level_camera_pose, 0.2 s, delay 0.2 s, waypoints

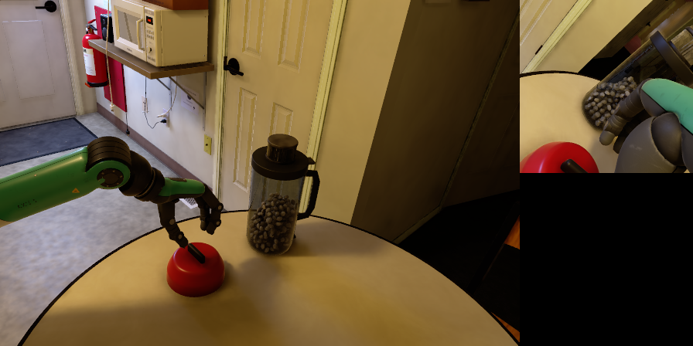R -92 544 657, 26 96 -5, 69 -15 71, 43, tips 22 26 153, 30 90 155, 6 90 154. Camera 1423, 5 50 86, 100 -9 0
R477636414526596495569485571043t500500500i500500500m500500500

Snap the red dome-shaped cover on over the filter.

R477643414526596495569485571030t500510499i500492499m500496500
